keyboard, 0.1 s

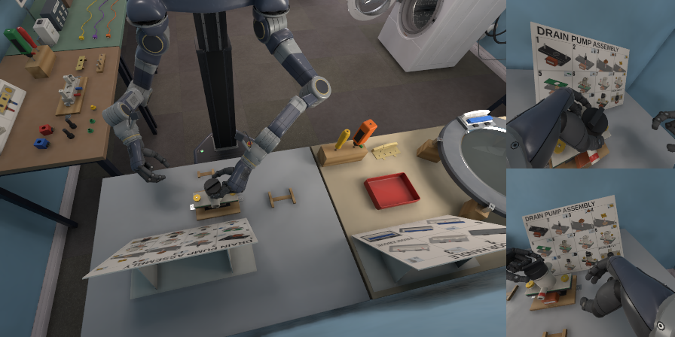R -297 713 400, 72 68 -12, -18 1 -98, 35, tips 14 22 124, 24 71 125, 6 72 125, -10 40 66, -21 39 59. L -111 710 341, -82 58 -2, -2 -1 100, 40, tips 15 -9 124, 15 -84 125, 6 -45 63, -10 -43 56, -22 -42 50. Base. Camera 863, 3 86 50, 100 -3 0

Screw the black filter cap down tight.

L> z6 middle 0 1 3 ring 0 1 2 little 0 0 2
